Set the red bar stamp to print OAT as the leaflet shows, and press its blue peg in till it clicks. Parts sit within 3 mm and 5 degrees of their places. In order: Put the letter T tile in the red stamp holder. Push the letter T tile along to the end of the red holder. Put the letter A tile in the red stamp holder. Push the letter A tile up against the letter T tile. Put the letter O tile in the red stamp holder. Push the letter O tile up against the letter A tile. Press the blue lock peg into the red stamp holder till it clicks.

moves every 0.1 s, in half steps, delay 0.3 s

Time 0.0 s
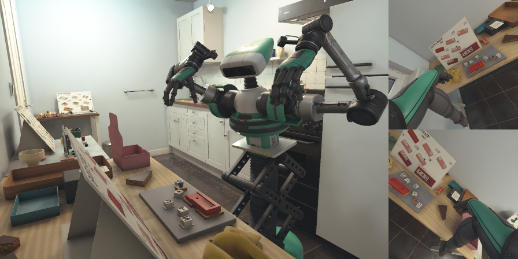C511 R489518498500600500419499442096t515488623i521606624m504606625r487607622l472604602e478495589 L566515429500600501581500559096t515512623i521394624m504394625r487393622l472396602e642525459

hold
B502500500
B509500500
R498500499 L498500499 B517500500
B525500500
B531500500
B534500500
B535500500
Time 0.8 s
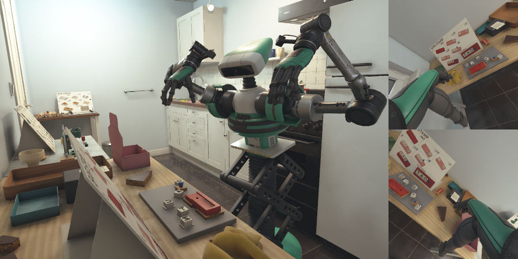C511 R486518496499600499419499442096t515488623i521606624m504606625r487607622l472604602e476495587 L563514426500600500581500559096t515512623i521394624m504394625r487393622l472396602e639525457

B534500501
B531500501
B525500500
B517500500
B508500500
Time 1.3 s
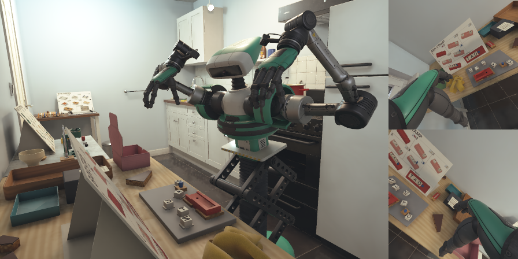C511 R471518485500600500419499442096t515488623i521606624m504606625r487607622l472604602e462495576 L548515415500600501581500559096t515512623i521394624m504394625r487393622l472396602e626525447

hold
hold
hold
hold
hold
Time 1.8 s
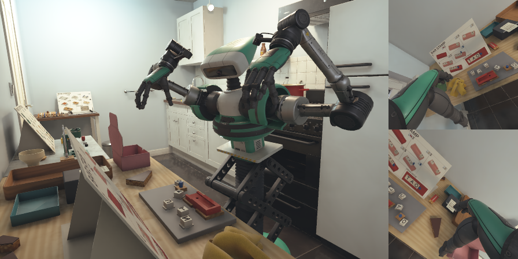C511 R466518481500600500419499442096t515488623i521606624m504606625r487607622l472604602e455495572 L543514412500600501581500559096t515512623i521394624m504394625r487393622l472396602e620525443

Li499500500m500504500
Li498500500m500524497r500516501l500505502
Li496500500m501551480r500543492l502529507
Li495500500m502555456r502562465l506558491
Lm502534456r503548448l507559463
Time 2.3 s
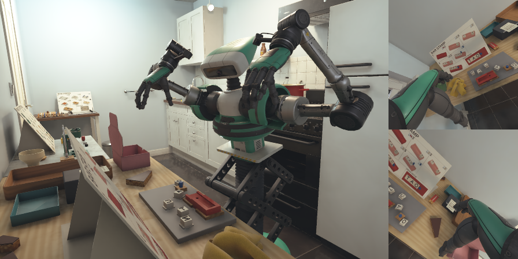C511 R466518481500600500419499442096t515488623i521606624m504606625r487607622l472604602e455495572 L543515412500600501581500559096t515512623i521394624m504396625r487394622l472396602e619525443

Lm501512473l505533455
Lr501504480l501507466
Lm500501495l500500489
Lt500499500i500502500r500500495l500500495
L493506500500506500500t500493501i500507501
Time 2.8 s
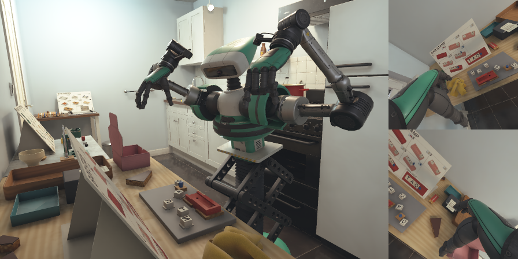C511 R466518481500600500419499442096t515488623i521606624m504606625r487607622l472604602e456495572 L543515412500600501581500559071t515512623i515396624m506455578r490460572l479462568e620525443

L484514499500512500500t500488501i500512500
L475526498500522500500t500485501i500508499
L467536496499530502500t500487500
L454550494499540502500t500487500i500506499
L445558493499548502500t500487500i500511500
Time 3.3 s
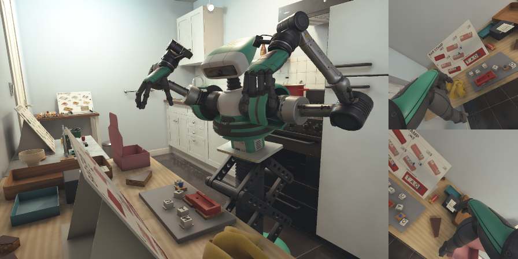C511 R466518481500600500419499442096t515488623i521606624m504606625r487607622l472604602e456495572 L541517412500600500584500554056t515503624i515408627m506456574r490460566l478461560e619526443

L439562494499552502500t500487500i500513500
L435566494501554503500t500489500i500512500
L433566493501556503500t500495500
L433566493501558503500t500503500i499500500
L432568492500558504500t500499500i500503500
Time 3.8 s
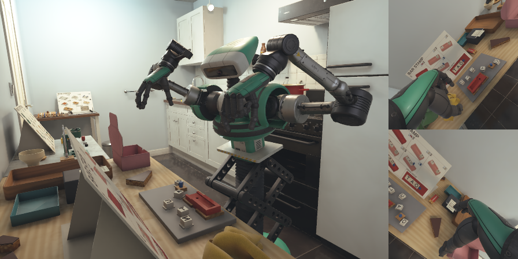C511 R466518481500600500419499442096t515488623i521606624m504606625r487607622l472604602e456495572 L528531411500600500599500516029t515483624i515422625m506456574r490460566l478461560e619523443

L431568494500556504500t501490498i501511498m500500499r500499499l501500499
L431568494500556504500t500499500i500501500m500501500r500499500l501500500
L429568495501558503500t500497500i500502500
L431568496501556503500t499503501i499496501m500500501r500500501e388522471
L435568498501554503500e390542475
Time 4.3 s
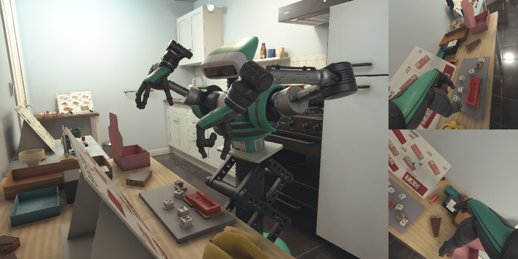C511 R466518481499600500419499442096t515488623i521606624m504606625r487607622l472604602e456495572 L511549409499600501594501465017t516476624i516432624m506456574r490460565l479461559e606503441

L447564497501546503500
L458556499501536503500
R502498501 L469542499501526503500
L478532500499520502500
L486522500499512502500
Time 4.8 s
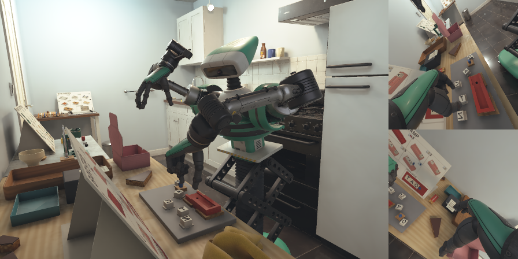C511 R466518481500600500419499442096t515488623i521606624m504606625r487607622l472604602e456494572 L495566407499600503568503427020t515478624i515428625m506457574r490460566l479461560e577508435

L491514499500508500500
L496506500
hold
hold
hold
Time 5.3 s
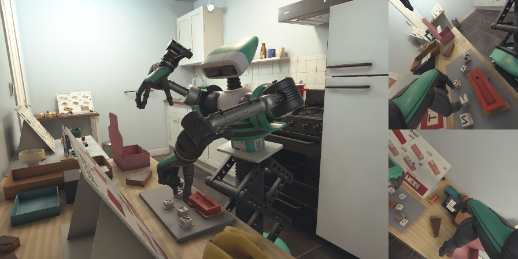C511 R466518481500600500419499442096t515488623i521606624m504606625r487607622l472604602e456494572 L491573407498600503557504418021t515478624i515428625m506457574r490460566l479461560e565513435

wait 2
L504514498
L508528498
L508538498
L507536500
L503530499
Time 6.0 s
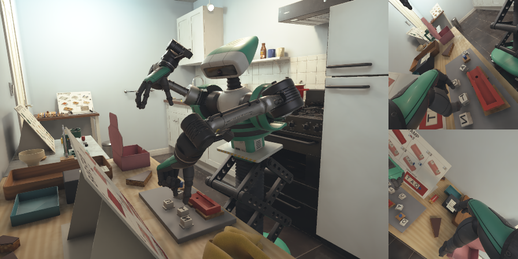C511 R466518481500600500419499442096t515488623i521606624m504606625r487607622l472604602e456494572 L491575407498600503557504418021t515478624i515428625m506457574r490460566l479461560e565514435

L503520499
L500508500
hold
hold
L502500501
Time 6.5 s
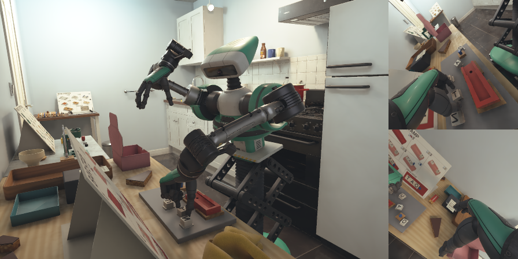C511 R466518481500600500419499442096t515488623i521606624m504606625r487607622l472604602e456494572 L492583407498600503557504418021t515478624i515428625m506457574r490460566l479461560e565517435

hold
Lt500496500i500502500
Lt500494500i500505500
Lt500494500
Lt500495500i500505500
Lt500495500i500505500
Lt500496500i500505500
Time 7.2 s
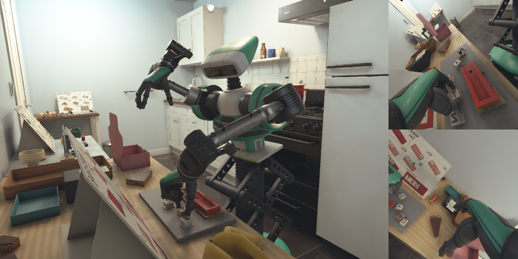C511 R466518481500600500419499442096t515488623i521606624m504606625r487607622l472604602e456494572 L492583407498600503557504418015t515474625i515431625m506457574r490460566l479461560e565518435

Lt500496500i500505500
Lt500496499i500505499r500500499
Lt501488496i502512496m500500497r500500497l500499498
Lt502481493i503518493l500500497
L500496500t502480493i503518493m500500497r500500497
L500478500t502479493i503519493m500500497r500500497l501500497
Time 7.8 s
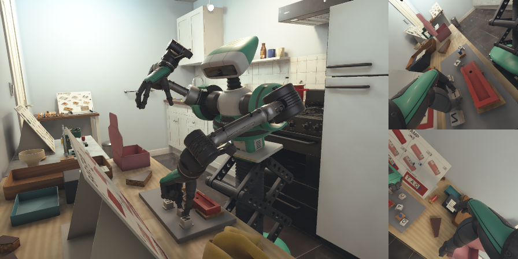C511 R466518481500600500419499442096t515488623i521606624m504606625r487607622l472604602e456494572 L492583407498600503557504418008t515469625i515436626m506456574r490460566l479461559e565518435

L501458503498498499500m500500497r500500497
L503448507498486499500m500500497r500500497l501499498
L507450512497470498500m500500497r500500497l500500498
L511466519496448495500
L513484527496432495500m500500497r500499497l500500498
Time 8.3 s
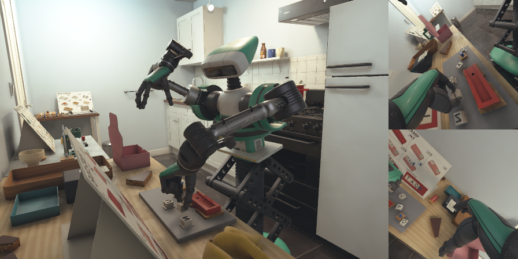C511 R466518481500600500419499442096t515488623i521606624m504606625r487607622l472604602e456494572 L492577407499600502558503419007t515468624i515437625m506456569r490460561l479461555e566516435

L514494533496422495500
L513496535497418493500m500500497l500499499
L513498535498418492500
L514500533498418492500m500499498r499499499l500499499
L514502533500420493500
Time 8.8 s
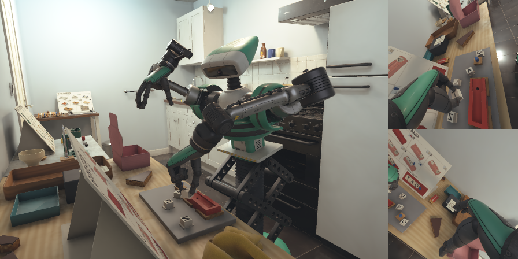C511 R466518481500600500419500442096t515488623i521606624m504606625r487607622l472604602e456494572 L495571413503600499592497461007t515468624i515437625m506456565r491459557l479460552e586507435

L513502532501424491500
L513504527502436494500r500498499l500499499e474420545
L511506524500450496500e480450532
L510508521502468497500e489478517
L507508514501482498500e495490508
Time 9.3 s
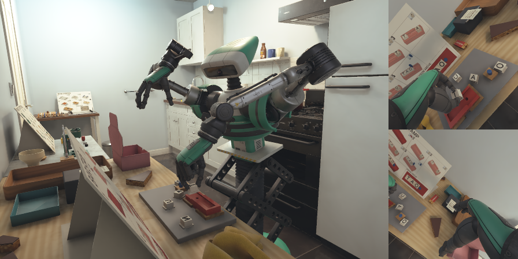C511 R466518481500600500419499442096t515488623i521606624m504606625r487607622l472604602e456494572 L498572421510600502597490524007t515468624i515437625m506455563r490458556l478459551e593490444

L505504508501492498500
hold
L499500502
L499500502500500500500
hold
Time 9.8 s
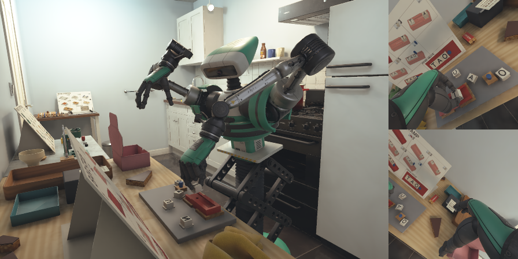C511 R466518481500600500419499442096t515488623i521606624m504606625r487607622l472604602e456495572 L500574426511599506586487549007t515468624i515437625m506455563r490457556l478458550e590483449

hold
L496510507496502502500e499508494
L491520511495504504500e498514489
L494520510e499516487
L498514503e503516488
L500508500e505516489
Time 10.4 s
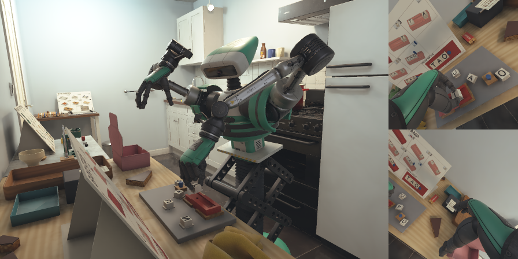C511 R466518481500600500419499442096t515488623i521606624m504606625r487607622l472604602e456495572 L500574427511599505587488549007t515468624i515437625m506455563r490457556l478458550e590483448

L498502499e504514491
L497500498499500502500e502508494
L497502498498500503500e501504498
L500502500495500508500e509500501
L504504500491500513500
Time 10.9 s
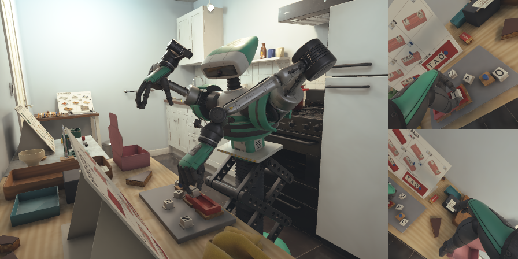C511 R466518481500600500419499442096t515488623i521606624m504606625r487607622l472604602e456495572 L498578427509599504587490548007t515468624i515437625m506455563r490457556l478458550e590487445

L506504502490500515500
L508504503492500516500
L506504502495500511500e522510500
L504504500497500505500
hold
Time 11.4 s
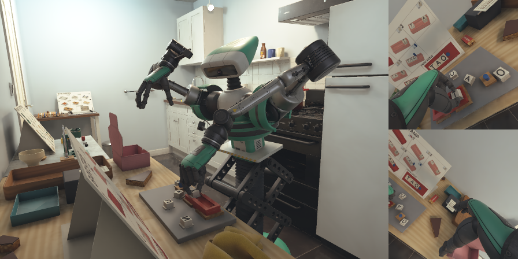C511 R466518481500600500419499442096t515488623i521606624m504606625r487607622l472604602e456494572 L499579427501600498588500548007t515468624i515437625m506455563r490457556l478458550e594488445

hold
hold
L501502498t501485495i503515495
L501500498t500495499i501505499
Lt500501500i500499500
Lt500501500i499499500
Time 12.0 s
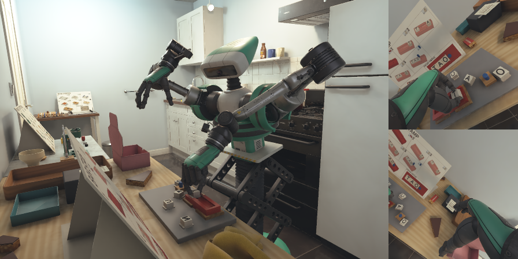C511 R466518481500600500419499442096t515488623i521606624m504606625r487607622l472604602e456495572 L499579428495600495588506548007t515468624i515437625m506455563r490457556l478458550e597490445

L498500503503500499500t500502500i499499500
L495498508506500499500t500502500i500498500
L488496516t500504500i500496500
L485496519503500499500
L486498522t500503500i500499500m500501505r500502504l500501504
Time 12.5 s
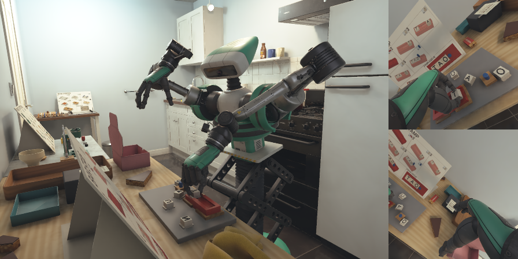C511 R466518481500600500419499442096t515488623i521606624m504606625r487607622l472604602e456495572 L499579428496600496588506548010t515470624i515435625m506455563r490457556l478458550e596489445

L488500519t500502500m500502507l500501503
L492498512m500502508r500502507l501502506
Lm500500505r500500504l500500503
Lm500499504r500500504l500500503
Lm500500502l500500502
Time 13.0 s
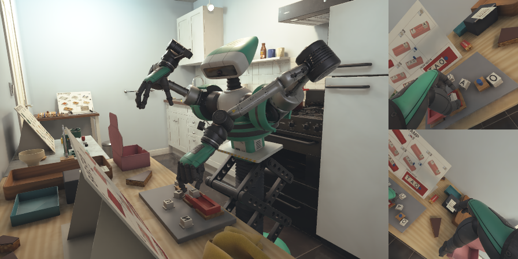C511 R466518481500600500419499442096t515488623i521606624m504606625r487607622l472604602e456495572 L496578432496600498588504548016t515474624i515431625m507456567r490458559l478459553e593488445

Lt500497500i500503500m500500502r500501503l501501503
L501500498t500495500i500505500
L502500497t500495500i500505500
L503500495t500495500i500506500
L503500495t500496500i500506500
